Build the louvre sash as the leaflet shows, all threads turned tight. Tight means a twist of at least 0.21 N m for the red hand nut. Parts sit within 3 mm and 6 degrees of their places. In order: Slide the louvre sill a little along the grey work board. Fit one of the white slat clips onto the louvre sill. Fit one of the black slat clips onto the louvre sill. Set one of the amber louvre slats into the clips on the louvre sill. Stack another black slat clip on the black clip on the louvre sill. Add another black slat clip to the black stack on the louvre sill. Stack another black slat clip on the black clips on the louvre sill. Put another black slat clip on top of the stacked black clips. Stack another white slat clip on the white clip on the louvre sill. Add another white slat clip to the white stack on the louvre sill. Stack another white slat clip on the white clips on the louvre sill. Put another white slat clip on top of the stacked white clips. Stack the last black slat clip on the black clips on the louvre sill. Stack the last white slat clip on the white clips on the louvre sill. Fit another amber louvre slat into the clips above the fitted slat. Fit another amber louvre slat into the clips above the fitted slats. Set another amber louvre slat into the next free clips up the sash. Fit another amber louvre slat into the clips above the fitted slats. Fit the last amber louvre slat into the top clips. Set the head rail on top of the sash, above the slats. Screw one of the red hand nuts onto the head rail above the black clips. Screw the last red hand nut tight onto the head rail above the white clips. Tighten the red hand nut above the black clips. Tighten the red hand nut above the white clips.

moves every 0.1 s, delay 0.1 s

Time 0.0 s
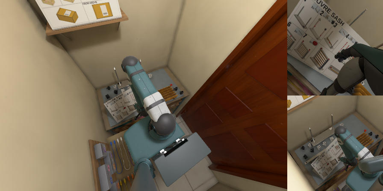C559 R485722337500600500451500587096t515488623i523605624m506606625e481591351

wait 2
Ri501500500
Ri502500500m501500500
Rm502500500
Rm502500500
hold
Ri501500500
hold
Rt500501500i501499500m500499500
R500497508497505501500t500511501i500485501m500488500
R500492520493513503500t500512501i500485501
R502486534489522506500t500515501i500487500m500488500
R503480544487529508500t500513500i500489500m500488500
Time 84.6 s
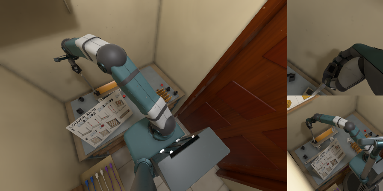C559 R375626381482597487440500580028t515525624i523569625m506568625e473554316

R502512501500501501500
R501513501
R501513501
R503513502
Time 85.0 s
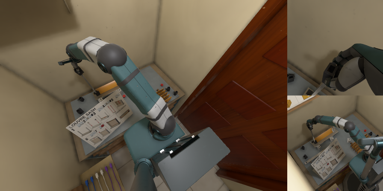C559 R375631381480597488441498581028t515525624i523569625m506568625e473554316

R503515502
R503520502500501500500
R502524502
R501527501499502500500
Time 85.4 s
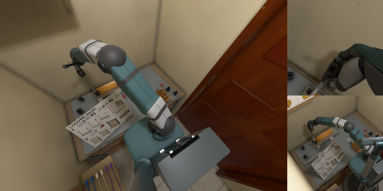C559 R376638382480597488441498581028t515526624i523568625m506568625e472556317

R501528501498503501500
R500531501498503501500
R500533500498502501500
R500538500t503511498i500494499
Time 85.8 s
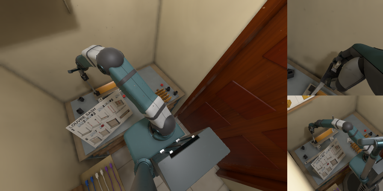C559 R376652382478597486445500583028t514526624i523568625m506568625e469561320

R500543501
R500547501500500500500
R500548500
R501548500
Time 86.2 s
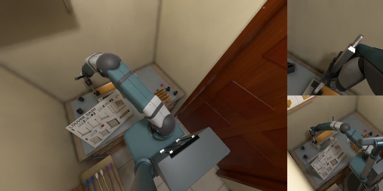C559 R376668383478597486445500583028t514525624i524568625m506568625e465567323

R500548500
R500547501
R500544500
R501534500t504512497
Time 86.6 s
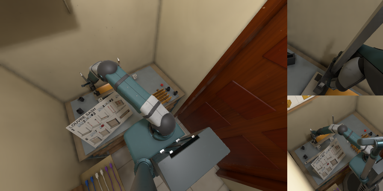C559 R376688382479597485445500583028t515525624i524568626m506568625e460579327

R501524500
R500516501
R500512500t502509498i500496499m499496498
R500507500t501503500i500498500m500499500
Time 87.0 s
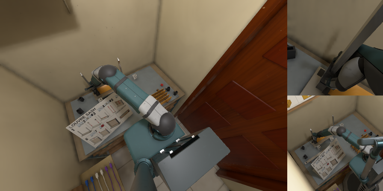C559 R376697383478597486445500583028t515526624i524568626m506568625e458587329

R500504500t500499500i500501500m500501500
Rt500497500i500503500m500503500
Rt499495500i500505500m500505500
Rt500489500i500511500m500511500
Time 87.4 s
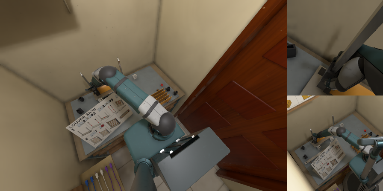C559 R376699382478597486445500583032t515523624i524570626m506570625e457588329

Rt500491500i500509500m500509500
Rt500494500
Ri500501500
R500499501
